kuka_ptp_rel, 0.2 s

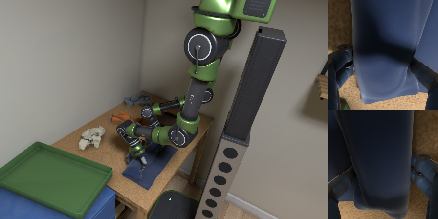R joints -31 -1 72 26 -106 38, 296 -31 20, -5 0 -100, 99 -13 -5, 54, tips 0 -37 146, 12 34 147, -12 34 147. L joints -11 -4 76 3 -115 4, 321 167 20, -5 1 -100, -99 13 6, 51, tips 0 36 146, 12 -32 147, -12 -33 147. Torso joints 816. Base. Camera -36 956 939, 25 -81 -52, -92 -37 13

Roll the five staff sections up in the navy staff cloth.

R: GRIP(62.5)
R: SET_thumb({thumb_x 0.0, thumb_y -2.4, thumb_z 0.0})
R: SET_index({index_x 0.0, index_y 2.4, index_z 0.0})
R: SET_middle({middle_x 0.0, middle_y 1.6, middle_z -0.2})
L: GRIP(62.3)
L: SET_thumb({thumb_x 0.0, thumb_y 2.3, thumb_z 0.0})
L: SET_index({index_x 0.0, index_y -3.3, index_z -0.9})
L: SET_middle({middle_x 0.0, middle_y -2.3, middle_z 0.0})
